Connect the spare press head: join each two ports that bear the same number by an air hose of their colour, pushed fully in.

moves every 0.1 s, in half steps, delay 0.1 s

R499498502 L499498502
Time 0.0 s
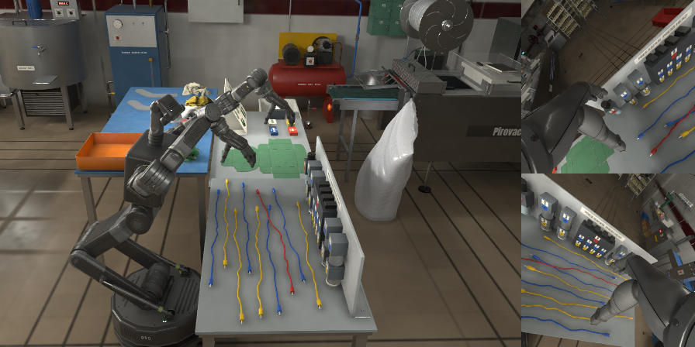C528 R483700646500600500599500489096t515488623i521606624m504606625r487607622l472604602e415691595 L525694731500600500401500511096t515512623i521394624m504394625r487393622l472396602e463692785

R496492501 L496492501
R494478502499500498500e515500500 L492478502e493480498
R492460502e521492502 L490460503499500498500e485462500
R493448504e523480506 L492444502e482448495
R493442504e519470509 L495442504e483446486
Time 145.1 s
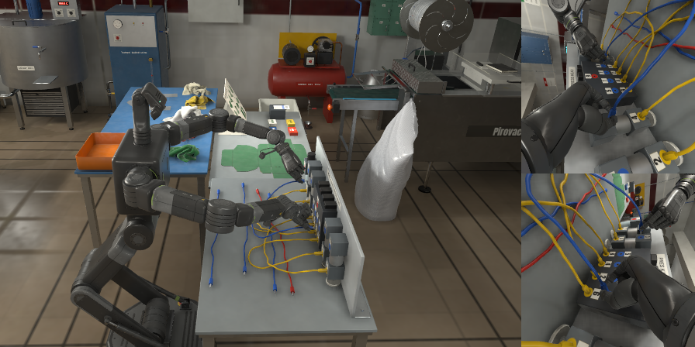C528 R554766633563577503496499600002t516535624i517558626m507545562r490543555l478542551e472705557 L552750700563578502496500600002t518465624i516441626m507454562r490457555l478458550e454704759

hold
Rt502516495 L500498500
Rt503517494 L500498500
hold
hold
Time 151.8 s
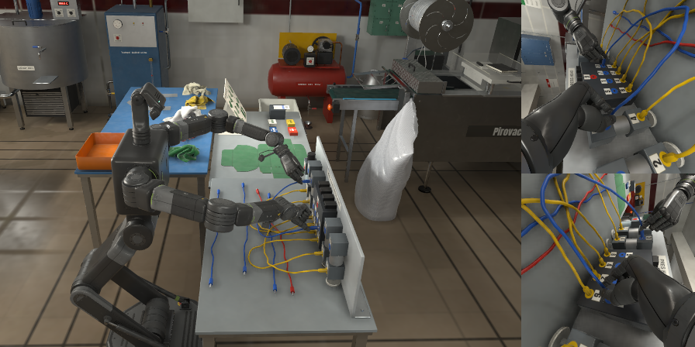C528 R554767633565576502497500600000t517537625i519553626m506544569r490540561l479539555e472704558 L551752700565576502497500600000t515462625i517447626m506457568r490460560l479460555e454705759

R518492493496496498500m500500497l500500498 L516490505504504498500t501480493m500500497l500499498
R526492493494494496500m500500497r500501497 L526492503506506498500r500499498l500499498
R534492496494494496500m500500497l500501499 L534494504508506496500m500499498r500499498l500499498
R538494496494494496500m500501498l500501499 L538496504506506496500t500484495i502516494
R538496498t499519493i499483493m500501498r499501499 L538498504t500490497i501510496m500499500r499498500l501500500
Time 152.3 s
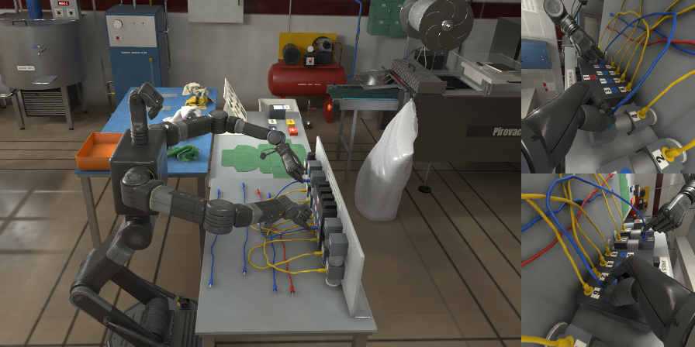C528 R555767632566575502493504600000t518537625i520553626m506544565r490541557l479539553e472707559 L552750701565576502501496600000t516462625i517448626m506456564r490459557l478459552e456706756

Rt498513496i498489496m500501500r499502500l500501500 L536498502502500496500m500500503r499499502l501501502
R530500499t499510497i500491497m500500502r500501501l500501501 Lt500490497m500500504r500500503l501501503
Rm500499504r500500502l500500502 Lt499488497i501510497r500501503
Rr500499503 Lm500500502l500501502
Rm500500503l501499502 Lm500500502r500500502
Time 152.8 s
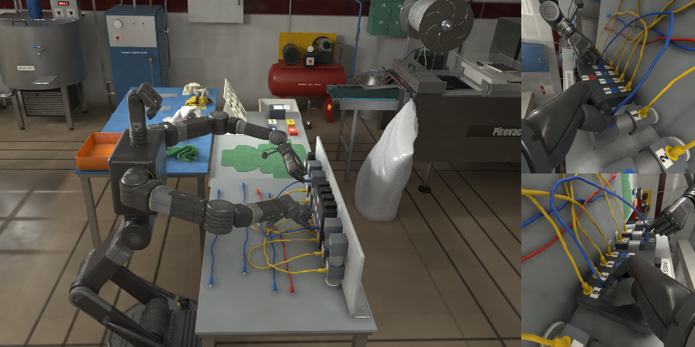C528 R556767633565576502490506599000t517537625i517554626m506544566r490542558l478541553e473709561 L554750700565576503502494600000t516463625i517448626m506456567r490459559l479459554e458706754

Lr500500501
R524496495502504496500r500500501 L524498505496496496500
R512498497506508498500 L512500505492492498500
R504500498510510498500 L504500502492490498500
R498500500510510500500t498512496i500489496 L498500502492492500500
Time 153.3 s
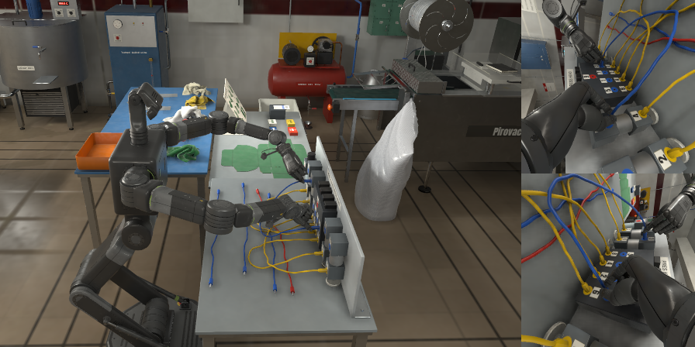C528 R556767633565576502494502600000t517537625i517554626m506544568r490541561l479540555e473708559 L553751700565576503498498600000t516462625i516447626m506456569r490459561l478460555e456706756

R496500500t499510497i501491497l500500501 L496498500494494500500t500491497i502509497r500500501l501500501
R498498500502504500500t499502498i500499498m500499503r500500502l500500502 Lt499499498i500501499m500501503r500500502l501500502
Rt498493499i499509499m500499505l500499503 Lt499507499i499491499m500501505l500501504
Rt498490499i498512499m500500505r500500502 Lt499510499i499488499m500500505r500500502l500501504
R498496500t498489500i498512499m500500502r500500502l500499502 Lt499510500i499487499r500500502l500500502
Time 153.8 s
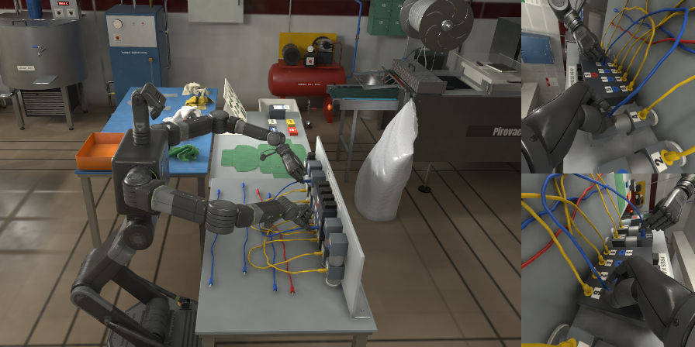C528 R556767633565576502497500600004t515533624i516560625m506543573r490541563l479539557e472706558 L553751700565576502496500600003t515467624i516441625m506457573r490459563l478461558e455706758

Rt499494500i499506500m500500502r500500502l500500502 Lt499506500i499492500m500500501r500500502l500500501
Rt500498500r500500502 Lt500502500i499498500
Rr500500502 Lr500501501
Lr500501501
Rr500499501 Ll501500500
R498496500 L498496500r500500501
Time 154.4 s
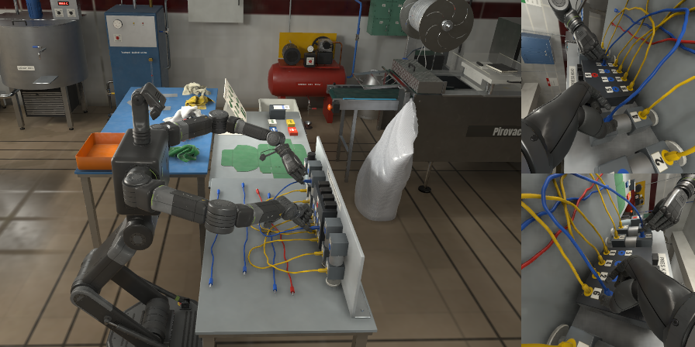C528 R555767633565576502497500600013t515527624i515566625m506543574r490540566l478539559e472706558 L553751700565576502496501600012t515473624i515434625m506457574r490460565l479461559e454706758

hold
R492486498e500484498 L490486500e496486502
R482470495496498500500 L478468501504500500500
R469448487494504498500 L464450506508492498500
R455434474492514498500 L451444512508478498500
R452432462494526500500e471402475 L449452520506468500500
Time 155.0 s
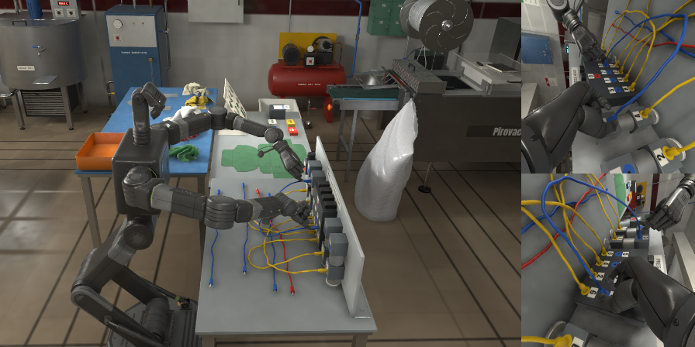C528 R552760631566575498499503600013t515527624i515566625m506543574r490540566l478539559e470692555 L548744701565575507492497600012t515473624i515434625m506457574r490459566l479461559e450697763

R456442458496532500500e471440471 L455468522504464500500
R464460458498536500500e472478463 L465484522504462500500
R474466459500536498500e477496467 L473490521502460498500
R478472459500538498500e481504471 L475496523500458500500
R478472459500538498500e483502475 L477496523500458498500
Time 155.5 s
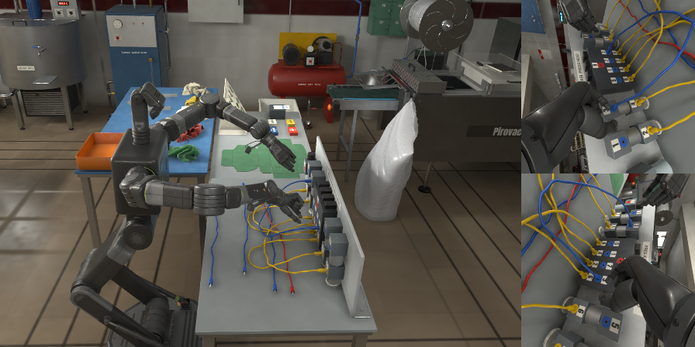C528 R542749620563574478527505596013t515527624i515566625m506543574r490540566l478539559e463685547 L539739708560574530461494592012t515473624i515434625m506457574r490459566l479461559e444688767

R478474459500538498500e487496483 L477496523500460498500
R480478457500536498500 L475500525500460496500
R482482457500536498500 L475502527500460498500
R484486457500536498500 L473504527500460498500
R484488455498538498500 L473504527500460498500e504498496
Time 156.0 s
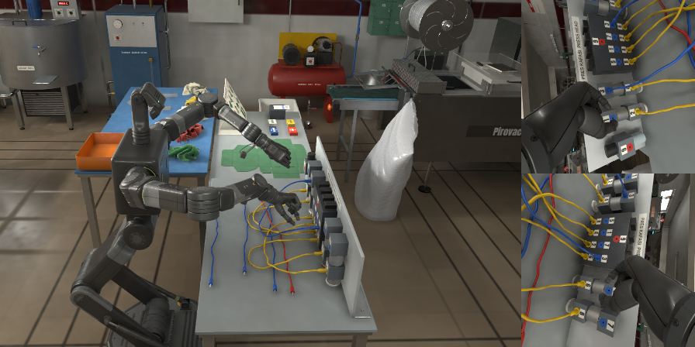C528 R538744610556574461553504585013t515527624i515566625m506543574r490540566l478539559e460684543 L533739715549573547434495575012t515473624i515434625m506457574r490459566l479461559e443688768

R486490453498538498500 L471506529500458498500e504496496
R488494451500536498500 L471506529502460500500
R492500450500536498500 L467510531502460500500
R494502448500536498500 L467510531502460500500
R496506446500538498500 L463514532502460500500
